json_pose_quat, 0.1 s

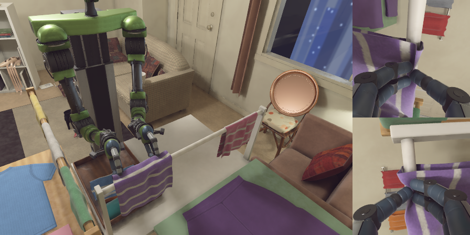R 788 -238 365, 97 -21 -13, -14 0 -99, 0, tips 0 -7 143, 12 7 145, -12 7 146. L 789 -79 366, 98 -17 -14, 14 0 99, 0, tips 0 7 142, 12 -7 144, -12 -7 145. Base. Camera 1305 -412 1004, -63 51 -59, 60 80 5
{"right": {"position": [0.788, -0.238, 0.365], "rotation": [0.405, -0.479, 0.581, -0.518], "gripper": 0.000, "thumb": [0.000, -0.007, 0.143], "index": [0.012, 0.007, 0.145], "middle": [-0.012, 0.007, 0.146]}, "left": {"position": [0.789, -0.079, 0.366], "rotation": [0.507, 0.572, 0.491, 0.417], "gripper": 0.000, "thumb": [0.000, 0.007, 0.142], "index": [0.012, -0.007, 0.144], "middle": [-0.012, -0.007, 0.145]}, "base": [0.000, 0.000, 0.000]}

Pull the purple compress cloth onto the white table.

{"right": {"position": [0.780, -0.238, 0.370], "rotation": [0.401, -0.483, 0.588, -0.510], "thumb": [0.000, 0.009, 0.135], "index": [0.012, -0.007, 0.139], "middle": [-0.012, -0.005, 0.140]}, "left": {"position": [0.780, -0.079, 0.370], "rotation": [0.502, 0.576, 0.496, 0.412], "thumb": [0.000, -0.007, 0.136], "index": [0.012, 0.004, 0.140], "middle": [-0.012, 0.004, 0.140]}}
